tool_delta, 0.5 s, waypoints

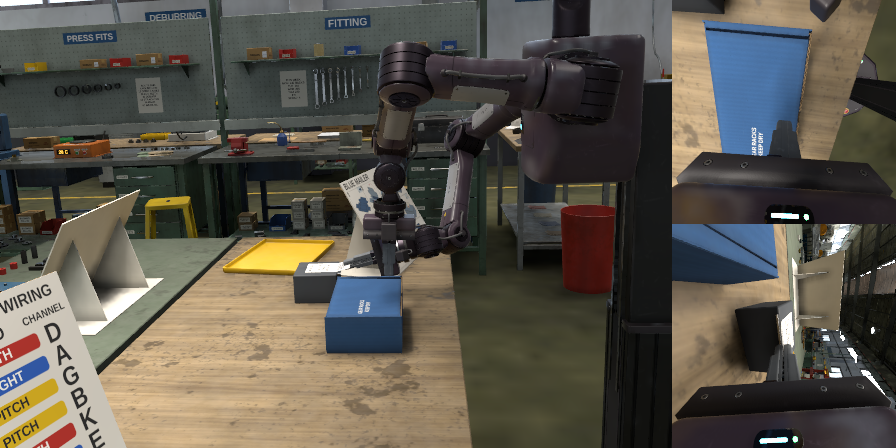R 9 491 1660, -96 25 9, -25 -97 2, 0. L 95 438 1423, -4 100 0, 99 4 -10, 0. Base. Camera 575, -1 23 97, 100 5 0

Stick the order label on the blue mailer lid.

R500499500501500500499 L498499500500500500500 B500500500
